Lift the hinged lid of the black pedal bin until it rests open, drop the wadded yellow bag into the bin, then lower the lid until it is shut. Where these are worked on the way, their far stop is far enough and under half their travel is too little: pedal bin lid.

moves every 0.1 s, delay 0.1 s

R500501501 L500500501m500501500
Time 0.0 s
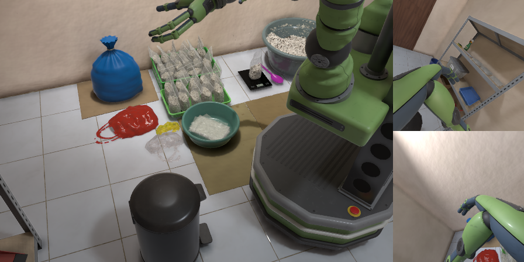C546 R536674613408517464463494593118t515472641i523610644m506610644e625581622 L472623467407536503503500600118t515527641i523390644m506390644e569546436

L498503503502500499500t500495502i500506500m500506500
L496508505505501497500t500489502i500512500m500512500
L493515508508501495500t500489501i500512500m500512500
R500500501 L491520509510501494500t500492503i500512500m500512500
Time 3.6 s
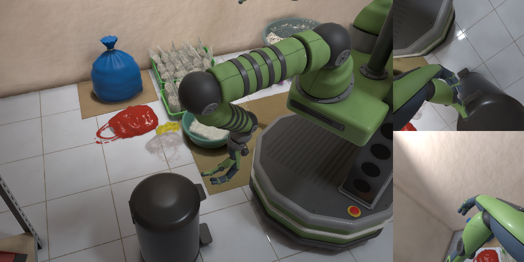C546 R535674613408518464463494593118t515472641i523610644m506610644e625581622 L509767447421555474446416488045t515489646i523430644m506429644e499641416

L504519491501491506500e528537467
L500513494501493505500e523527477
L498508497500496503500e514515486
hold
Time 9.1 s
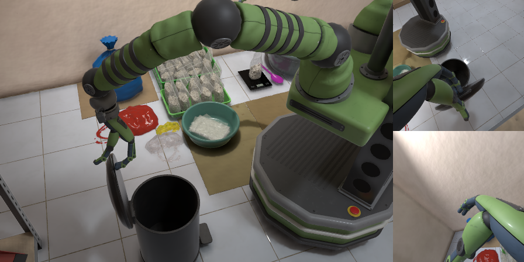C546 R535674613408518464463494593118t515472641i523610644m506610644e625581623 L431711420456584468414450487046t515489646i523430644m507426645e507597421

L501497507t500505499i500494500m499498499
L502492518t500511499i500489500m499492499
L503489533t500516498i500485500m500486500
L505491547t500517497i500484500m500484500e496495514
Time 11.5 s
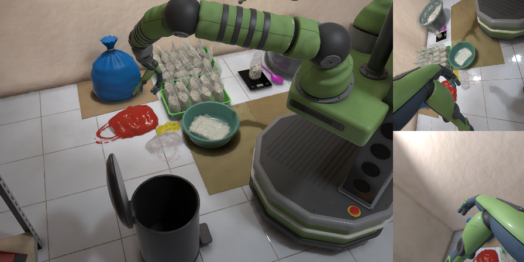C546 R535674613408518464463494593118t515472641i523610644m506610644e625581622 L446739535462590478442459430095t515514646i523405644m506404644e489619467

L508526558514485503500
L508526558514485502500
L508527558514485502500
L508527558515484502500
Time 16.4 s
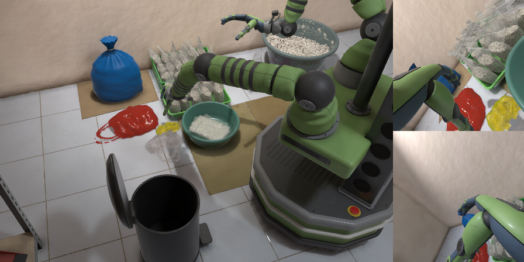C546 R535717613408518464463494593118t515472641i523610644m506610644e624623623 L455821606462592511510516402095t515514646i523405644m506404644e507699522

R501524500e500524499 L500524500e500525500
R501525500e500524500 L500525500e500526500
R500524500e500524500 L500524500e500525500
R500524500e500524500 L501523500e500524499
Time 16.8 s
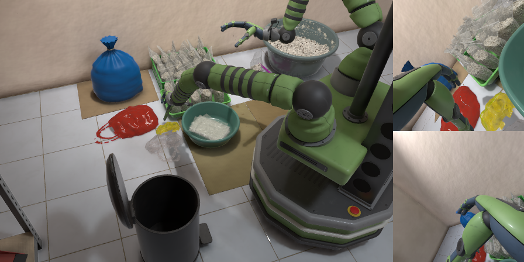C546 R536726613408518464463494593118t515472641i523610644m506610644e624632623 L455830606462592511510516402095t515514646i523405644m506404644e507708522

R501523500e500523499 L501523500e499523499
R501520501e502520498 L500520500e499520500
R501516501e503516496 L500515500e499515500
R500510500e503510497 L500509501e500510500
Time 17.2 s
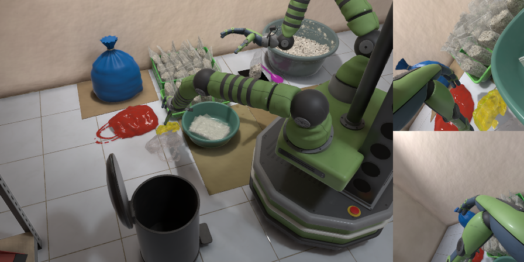C546 R536734613408518464463494593118t515472641i523610644m506610644e625640623 L455838606461592511510516402095t515514646i523405644m506404644e507717521

Le500504500
R500501500
hold
hold
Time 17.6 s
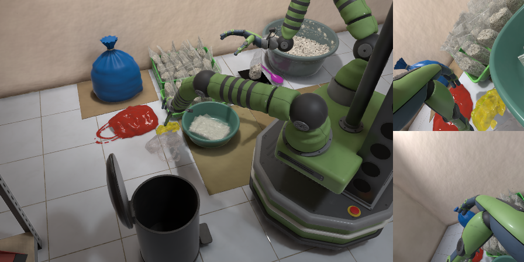C546 R535735613408518464463494593118t515472641i523610644m506610644e625643622 L455839606461592511510516402095t515514646i523405644m506404644e507719522

hold
L500515499m500501500
L499529498t500495498i500504500m500505500
L500542498
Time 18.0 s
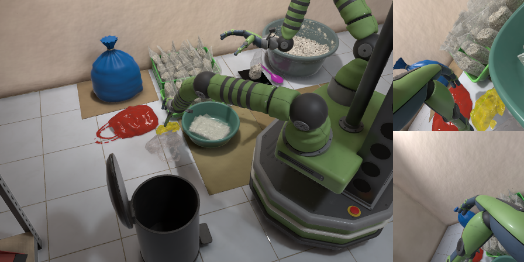C546 R535735613408518464463494593118t515472641i523610644m506610644e625643622 L455842606462592511510516402094t515514646i523405644m506405644e507720522

L499541499t500497497i500504500m500505500
L501535499i500504500m500505500
L500526499i500504500m500505500
L500514499t500496499i500504500m500505500
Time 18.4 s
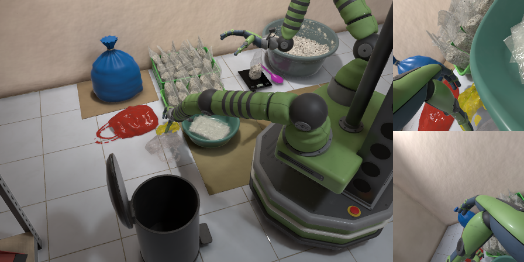C546 R535735613408518464463494593118t515472641i523610644m506610644e625643622 L455856605462592511510516402085t515511643i523411644m506412644e511739518

Lt500496501i500505500m500505500
Lt500495501i500505500m500505500
L500500500i500505500m500505500
Lt500496501i500505500m500505500
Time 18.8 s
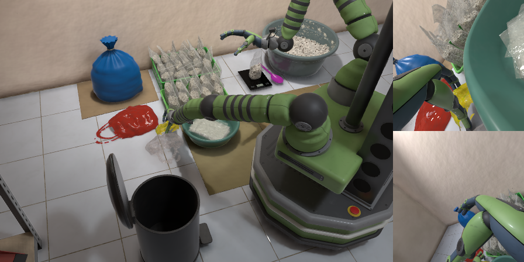C546 R535735613408518464463494593118t515472641i523610644m506610644e625643622 L455859605462592511510516402073t515506644i523417644m506418644e513744517

Lt500495501i500505500m500505500
L500500501i500505500m500505500
Lt500496501i500505500m500505500
Lt500496501i500506500m500505500
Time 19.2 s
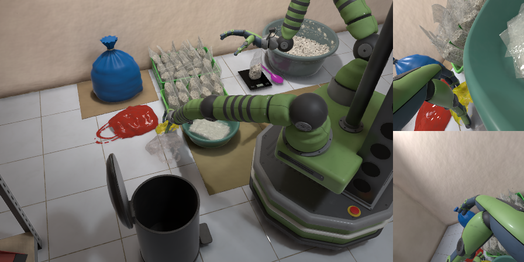C546 R535735613408518464463494593118t515472641i523610644m506610644e625643622 L455859605462592511510516402062t515501645i523423644m506425644e514745517

Lt500496501i500506500m500505500
L501501500t500496500i500506500m500506500
Lt500497500i500506500m500506500
Lt500496500i500506500m500506500
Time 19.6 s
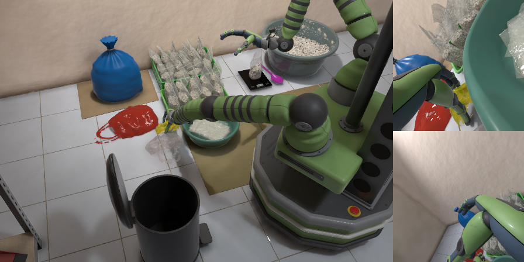C546 R535735613408518464463494593118t515472641i523610644m506610644e625643622 L455859605461592511510516402050t515496646i523431644m506432644e514745517

Lt499495501i500506500m500506500
L500500500t499495501i500506500m500506500
Lt500495501i500506500m500506500
Lt500496500i500506500m500506500
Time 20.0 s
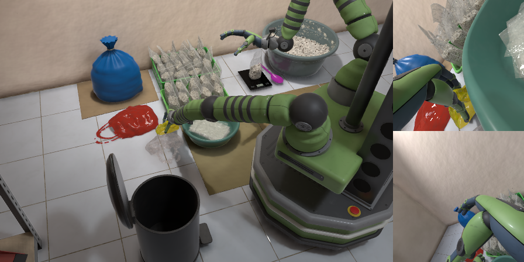C546 R535735613408518464463494593118t515472641i523610644m506610644e625643622 L455859605461592511510516402037t515491647i523438644m506440644e514746517

Lt500497500i500506500m500506500
L500500500t500497500i500506500m500506500
Lt500496500i500506500m500506500
Lt500496500i500506500m500506500
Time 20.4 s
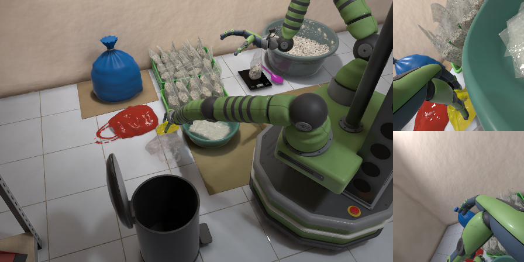C546 R535735613408518464463494593118t515472641i523610644m506610644e625643622 L455859605461592511510516402025t515487647i523446644m506448644e514746517

Lt500496500i500506499m500506499
L501501500t500495500i500506499m500506499
Lt500495500i500506500m500505500
Lt500495500i500505500m500504500
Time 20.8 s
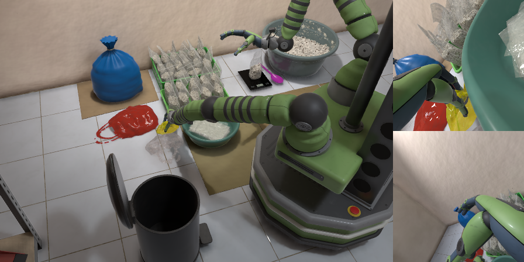C546 R535735613408518464463494593118t515472641i523610644m506610644e625643622 L455860606461592511510516402012t515481647i523454644m506455643e514747517

Lt500495500i500505500m500503500
Lt500495500
Lt500495500
Lt500495500
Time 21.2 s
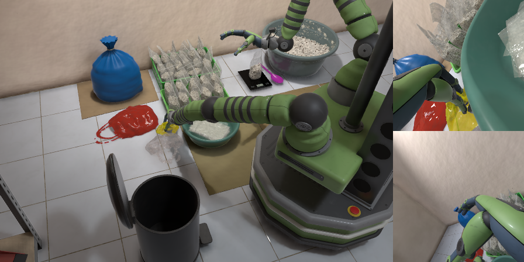C546 R535735613408518464463494593118t515472641i523610644m506610644e625643622 L455860605461592511510516402002t515476647i523459644m506459644e515747517

hold
Lt500495500
hold
R501498500 L500498499t500499500i499502499
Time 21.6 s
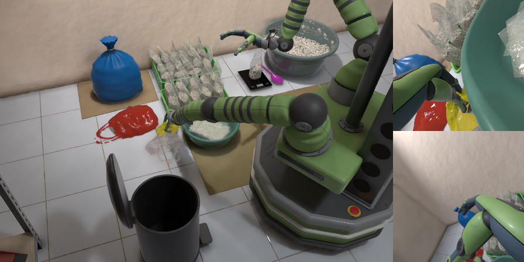C546 R535735613408518464463494593118t515472641i523610644m506610644e625643622 L455860605461592511510516402001t515474647i523458645m506458644e514747517

R501494500e500494499 L500494499t500494500i498505498m500502499e500494500
R501489500e500489500 L500488500t501488500i497508496m500504498e500489500
R500484500e499483500 L500483501t501484499i497510495m500505497e501484500
R500479501e500479499 L500478500e499478501
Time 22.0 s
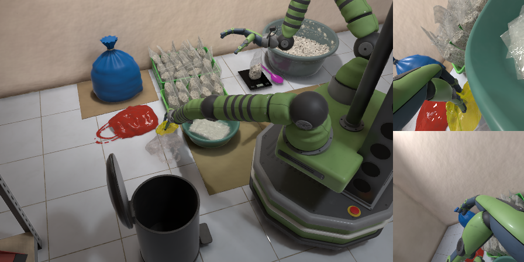C546 R536733613408518464463494593118t515472641i523610644m506610644e625641622 L455857605461592511510516402000t515474647i523458644m506458644e514745517

R500474501e501474498 L500473500e497470501
R501470501e503471498 L500469500m499506497e495465502
R501473500e502473499 L501472500e497469501
R501475500e501475499 L501475500e499474500
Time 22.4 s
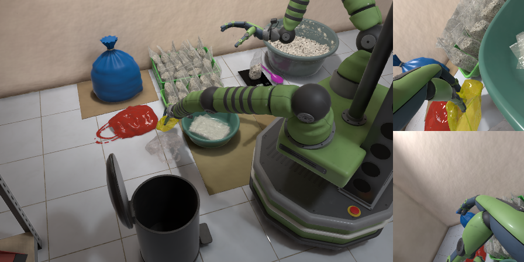C546 R535723613408518464463494593118t515472641i523610644m506610644e626632622 L455848606461592511510516402000t514472646i524459644m506458644e513735517

R501476500e500476500 L501477499t502485500e500476500
R501475500e500475500 L500476499e500476500
R500474500e500475500 L500474500e499474500
R500476500e499476500 L500475500e500476499
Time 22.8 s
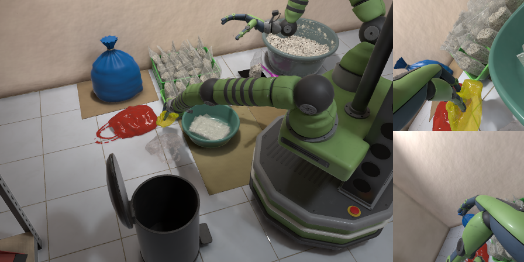C546 R536714613408518464463494593118t515472641i523610644m506610644e627623622 L455839605461592511510516402000t514472647i524459644m506458644e513725517

R500476501e499476500 L500475500e499475499
R501477501e499476500 L500476500e500477499
R501477501e499476500 L501476500e500477499
R501476500e499476500 L501476500e500476500
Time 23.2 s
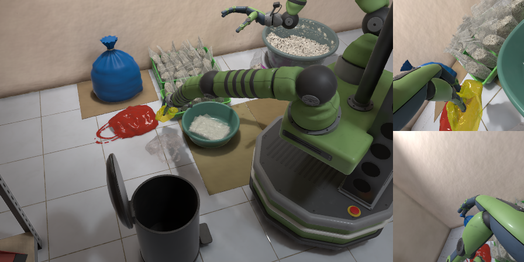C546 R535705613408518464463494593118t515472641i523610644m506610644e626614622 L455830605461592511510516402000t514472647i524459644m506458644e513716517

R501476500e499476500 L500476500e500476500
R501477500e499477500 L500477500e500478499
R500477500e500476500 L500476500e500477499
R500476500e500476500 L501475500e499475499
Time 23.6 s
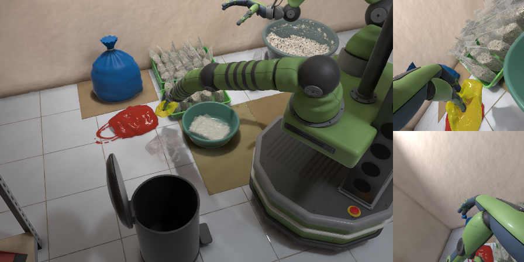C546 R536697613408518464463494593118t515472641i523610644m506610644e626605622 L455821605462592511510516402000t514472647i524459644m506458644e513708517

R500475500e500475500 L500474500e499475500
R501476501e499476500 L501476500e501477500
R501476501e499476500 L500476500e501477499
R501477501e499476500 L501476500e501477499
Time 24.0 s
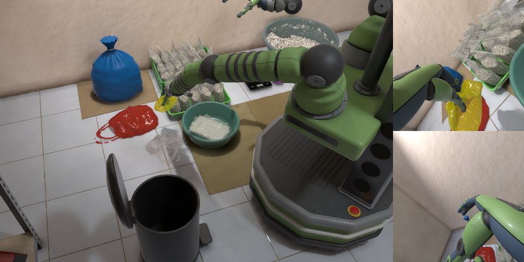C546 R535688613408518464463494593118t515472641i523610644m506610644e626596622 L455812605461592511510516402000t514472647i524459644m506458644e513699517

R501475500e499475500 L500475500e500475499
R501475500e499475500 L500475500e500475500
R501476500e499476500 L500476500e501478499
R501481500e496480502 L500480500e504485497
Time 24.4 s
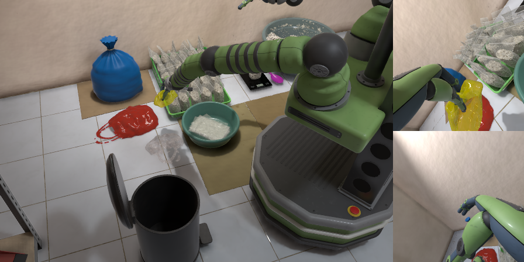C546 R535679613408518464463494593118t515472641i523610644m506610644e626587622 L455803605461592511510516402000t514472647i524459644m506458644e513690517

R500486501e496486502 L501486500e504491497
R500493501e497492501 L501492500e503495498
Le500498499
R501499500
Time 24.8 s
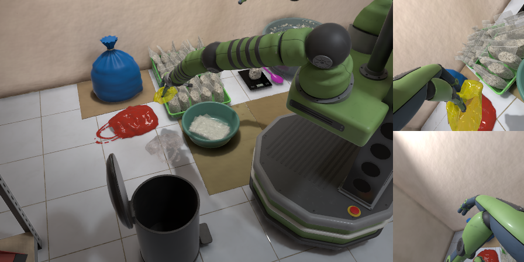C546 R535674613408518464463494593118t515472641i523610644m506610644e625582623 L455799605462592511510516402000t514472647i524458644m506458644e515686517

hold
hold
L500499500
hold
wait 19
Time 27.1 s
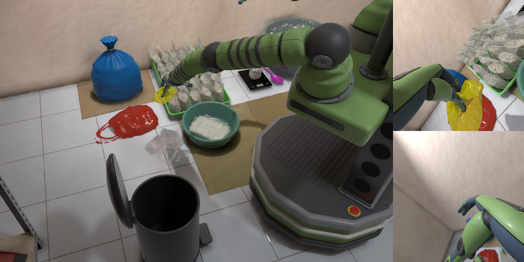C546 R535674613408518464463494593118t515472641i523610644m506610644e625581622 L455799605461592511510516402000t515472647i524458644m506458644e514685516

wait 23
L501491491501501497500
L501482479502502494500
L500473463502503491500
L502470453503503488500
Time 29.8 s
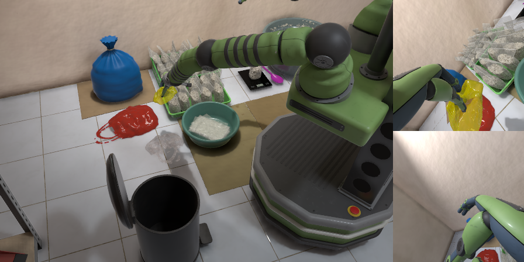C546 R535674613408518464463494593118t515472641i523610644m506610644e625581622 L455795601466593513509517402000t515472647i524458645m506459644e509681513

L503468446503503487500
L504468443504503487500
L504469441504503488500e483510396
L503470438504503489500e496520395
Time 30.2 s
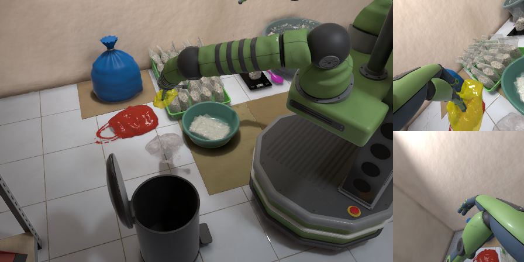C546 R535674613408518464463494593118t515472641i523610644m506610644e625581622 L457785582481597517508519402000t515472647i524458645m506459644e494671488

L503471437504503490500e507521402
L503474436504503492500e515521409
L504476435505502493500e520518418
L504478435505502493500e525515424
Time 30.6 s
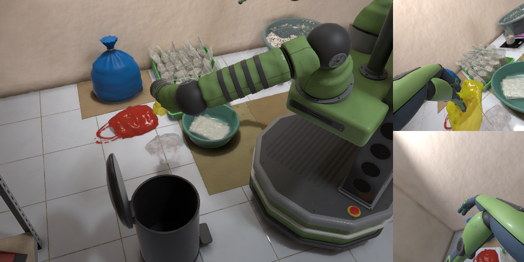C546 R535674613408518464463494592118t515472641i523610644m506610644e625581622 L459775560492597522508523403000t515472647i524458645m506459644e494676453

L504479435505501494500e528512431
L505482435504502495500e531512437
L506483435504501496500
L506484434504501498500
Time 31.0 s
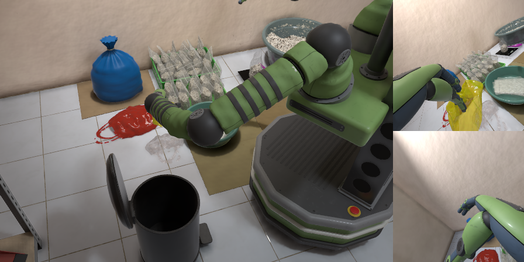C546 R535674613408518464463494592118t515472641i523610644m506610644e625581622 L460768536499596528507528404000t515472647i524458645m506459644e503680426

L506485434504501499500
L506487434504501500500
L506488434505501501500
L506489434505501502500
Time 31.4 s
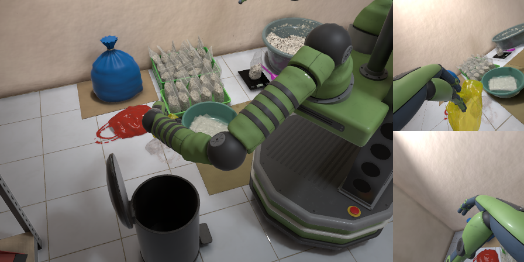C546 R535674613408518464463494592118t515472641i523610644m506610644e625581622 L462763512500594533507533406000t515472647i524458645m506459644e516682406

L506491434505501503500
L507492434504501504500
L507495433504501505500
L507496433504501507500e547510477
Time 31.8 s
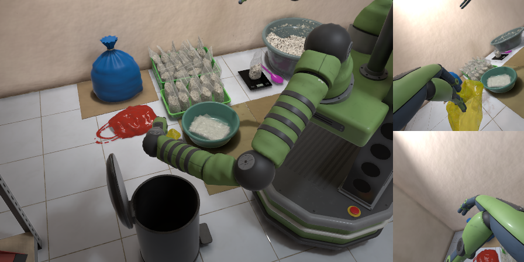C546 R536674613408518464463494593118t515472641i523610644m506610644e625582622 L464759488496592539504539408000t515472647i524458645m506459644e533684392

L507499433505500508500
L508501434505500509500
L507505434504500508500
L507509434503501507500
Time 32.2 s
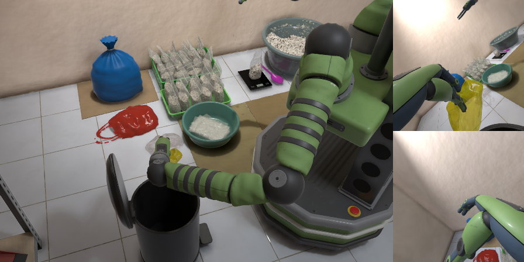C546 R536674613408518464463494593118t515472641i523610644m506610644e625581623 L466758463487588545499545411000t515472647i524458645m506459644e550687384

L506516437501501505500
L505522441
L504529451
L503533462
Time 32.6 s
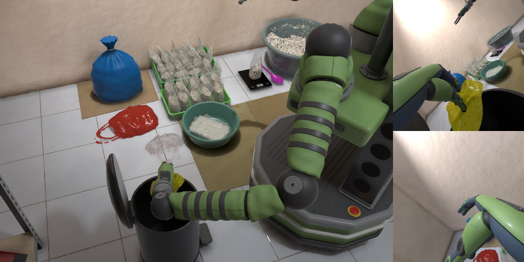C546 R536674613408518464463494593118t515472641i523610644m506610644e625581623 L468764440482587547496547412000t515472647i524458645m506459644e559690382

L502532476
L501529486
L501522493
L500517497
